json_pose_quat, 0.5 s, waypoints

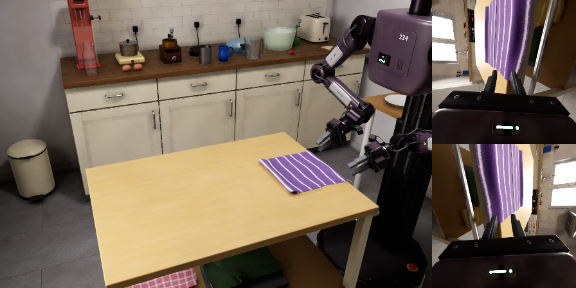R 325 -97 851, 90 14 -42, 42 0 91, 30. L 326 105 851, 90 -14 -42, -43 0 -90, 30. Base. Camera 1258 1029 1597, -33 -82 -47, -93 38 0
{"right": {"position": [0.325, -0.097, 0.851], "rotation": [0.336, 0.569, 0.622, 0.421], "gripper": 0.030}, "left": {"position": [0.326, 0.105, 0.851], "rotation": [0.335, -0.569, 0.622, -0.420], "gripper": 0.030}, "base": [0.000, 0.000, 0.000]}

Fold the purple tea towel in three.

{"right": {"position": [0.288, -0.097, 0.826], "rotation": [0.388, 0.531, 0.592, 0.466]}, "left": {"position": [0.289, 0.106, 0.826], "rotation": [0.390, -0.529, 0.589, -0.470]}}
